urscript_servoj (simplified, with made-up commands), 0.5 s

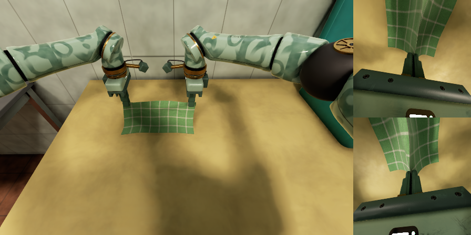R joints 108 7 -106 59 -106 95 -70, 622 -53 863, 0 0 -100, 100 1 0, 2. L joints 104 28 -96 71 -119 101 102, 623 185 864, 0 -1 -100, -100 0 0, 2. Torso joints 223. Base. Head 0 48. Camera 197 0 1254, 67 0 -74, 0 -100 0
right: servoj([1.8885, 0.1246, -1.8512, 1.0243, -1.8542, 1.6528, -1.2133])
right: rq_move(250)
left: servoj([1.8086, 0.4836, -1.6757, 1.2394, -2.0783, 1.7672, 1.7817])
left: rq_move(250)
set_torso([0.223])
set_base([0.000, 0.000, 0.0000])
set_head([0.0006, 0.8382])

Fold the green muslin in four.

right: servoj([2.0216, 0.1470, -1.8391, 1.0922, -1.8171, 1.7691, -1.2328])
right: rq_move(251)
left: servoj([1.9424, 0.5178, -1.6736, 1.3207, -2.0505, 1.8962, 1.7592])
left: rq_move(251)
set_base([0.000, 0.000, 0.0001])
